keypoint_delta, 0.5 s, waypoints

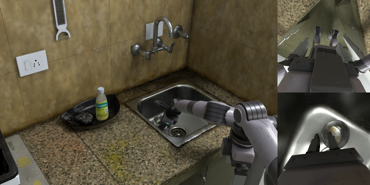R 134 1000 1189, -35 88 32, 30 -21 93, 30. L 278 641 562, 0 100 0, 14 0 99, 94. Camera 1745, 1 55 83, 100 -2 0

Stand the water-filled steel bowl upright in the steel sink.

R506406484493506476507496521 L500500500
